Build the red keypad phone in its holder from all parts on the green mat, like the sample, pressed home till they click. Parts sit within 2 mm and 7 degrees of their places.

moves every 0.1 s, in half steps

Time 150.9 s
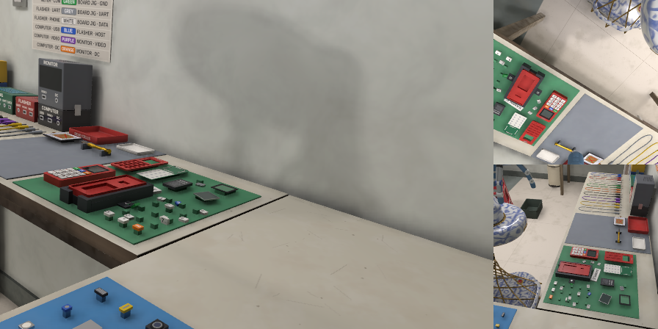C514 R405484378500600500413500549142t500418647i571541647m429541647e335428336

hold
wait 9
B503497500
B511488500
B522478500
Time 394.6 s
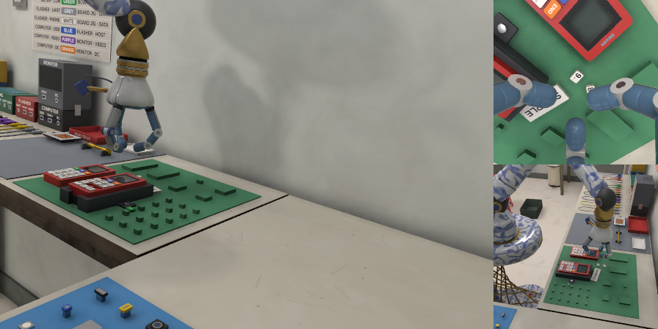C514 R446551449500600499534501594025t500475633i516509633m484509633e378452423

Rt500507500
hold
Rt500500499i499500499m501500499
Rt500502498i496498497m504498497
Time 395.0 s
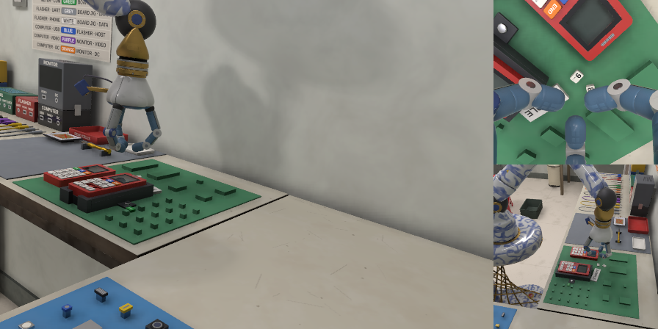C514 R446551449500600499534501594019t500481633i515508633m485508633e378452423

Rt500502500i500501500m500500499
R500500500i501501501m499500501
R500502500
hold
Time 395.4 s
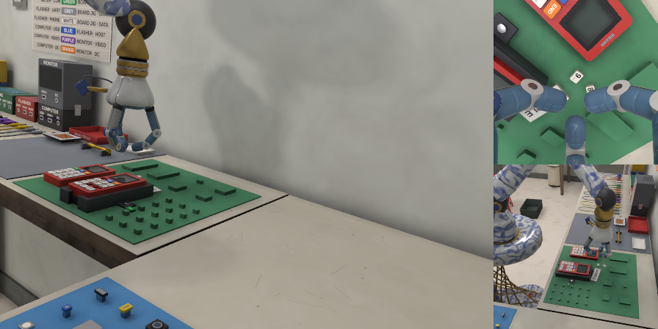C514 R446551449500600499534501594017t500483633i514509633m486508632e378452423

R500504500
hold
R501504502
R503504501500502500500
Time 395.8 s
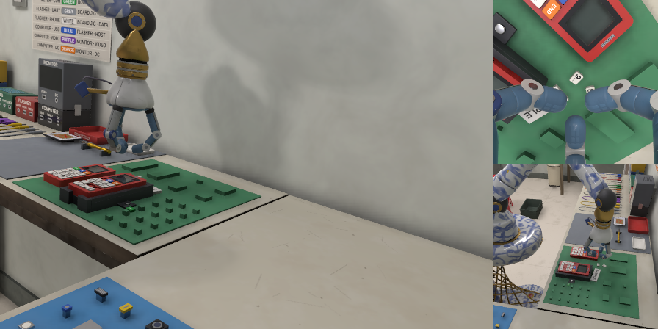C514 R446552450500600499534501594018t500483633i515509633m485508633e378453424

hold
R500502500500502500500
R500502500500502500500
R500504500500504500500
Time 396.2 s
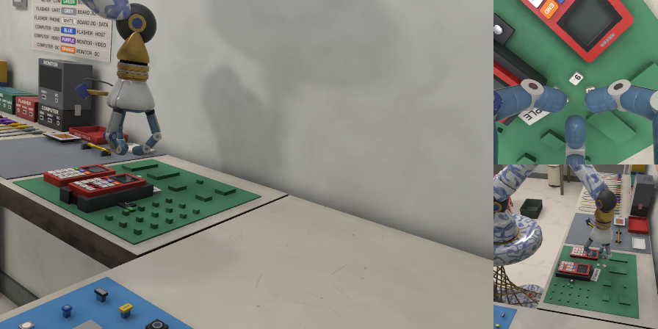C514 R446553450500600499536501593018t500483633i515509633m485508633e378453424

R500504500
R500504500500502500500
R502502499500502500500
R502502499500504500500
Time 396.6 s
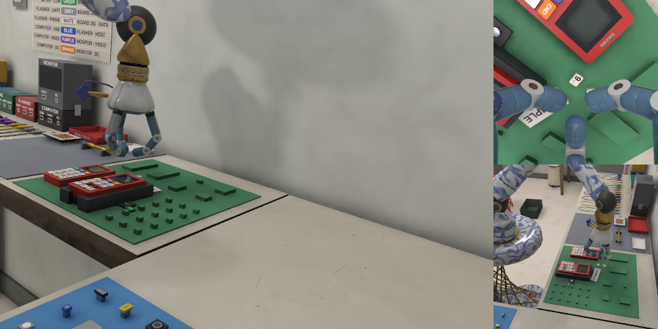C514 R446554450500600499538501593018t500483633i515509633m485508633e379454425

R500504500500504500500
R500504500500504500500
R500504500
R500502500500504500500
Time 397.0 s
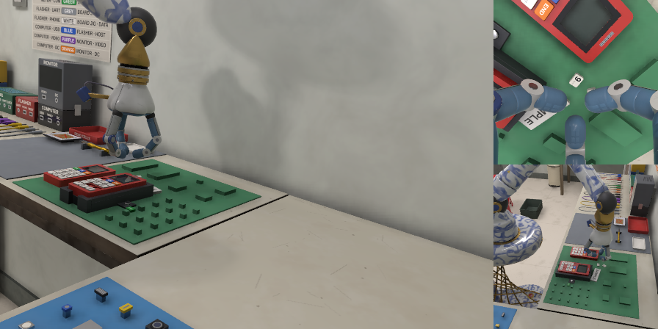C514 R446554450500600499540501592018t500483633i515509633m485508633e379454425

R500502500
R500504500500504500500
R502504499
R502504499500504500500
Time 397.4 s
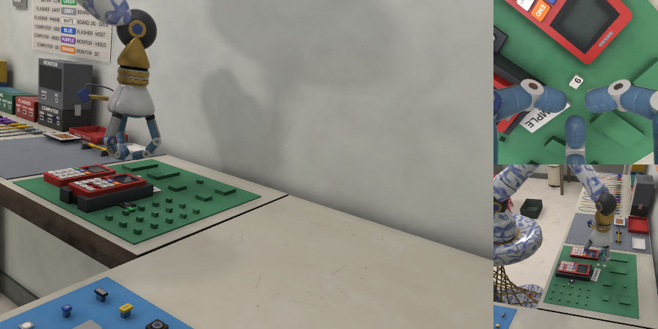C514 R446555450500600499543501590018t500483633i515509633m485508633e379455426

hold
R501502502500504500500
R501502502
R500504500500502500500
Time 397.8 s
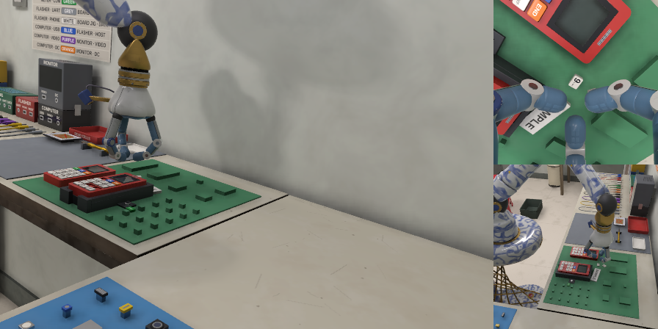C514 R447556450500600499545501589018t500483633i515509633m485508633e379455426

R500504500500504500500
R500504500
R500502500500502500500
R500502500500502500500e494506507
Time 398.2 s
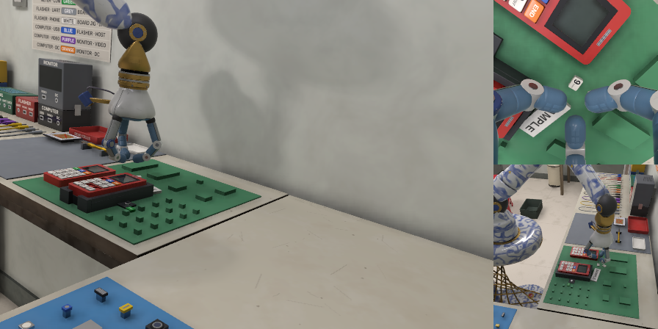C514 R447557450500600499547501588018t500483633i515509633m485508633e379456426

R502504499500504500500
hold
R502502499502502499500
R500502500
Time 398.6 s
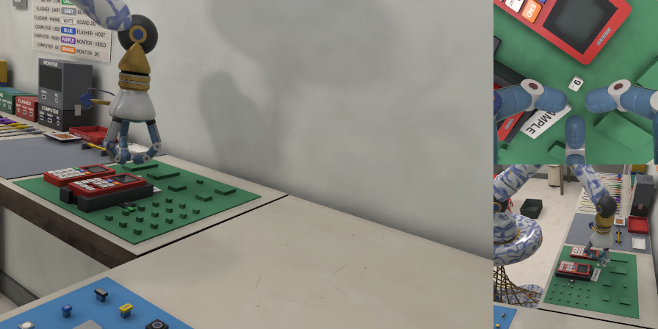C514 R447557450500600499549501587018t500483633i515509633m485508633e379457427

R500504500500502500500
R500504500
R501504502
hold
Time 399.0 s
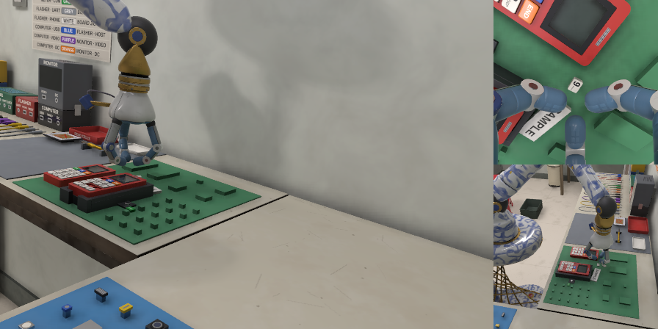C514 R447558450500600499549501587018t500483633i515509633m485508633e379457428

R500502500
R500502500500502500500
hold
hold
